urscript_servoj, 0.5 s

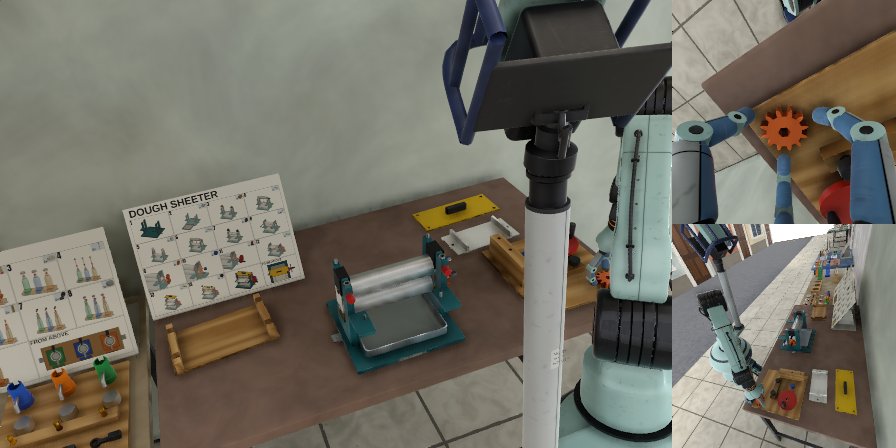R joints 42 31 113 12 30 -82, 311 -304 31, -1 0 -100, 86 51 0, 73, tips 0 -45 146, 39 22 147, -38 22 146. Torso joints 251. Base. Camera -491 597 978, 80 -21 -57, -31 -95 -10
servoj([0.7286, 0.5438, 1.9765, 0.2084, 0.5217, -1.4344])
rq_move(124)
set_thumb([0.000, -0.045, 0.146])
set_index([0.039, 0.022, 0.147])
set_middle([-0.038, 0.022, 0.146])
set_torso([0.251])
set_base([0.000, 0.000, 0.0000])

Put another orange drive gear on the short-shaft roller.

servoj([0.7268, 0.5588, 1.9772, 0.2148, 0.5036, -1.4409])
rq_move(139)
set_thumb([0.000, -0.040, 0.147])
set_index([0.035, 0.020, 0.147])
set_middle([-0.034, 0.020, 0.147])
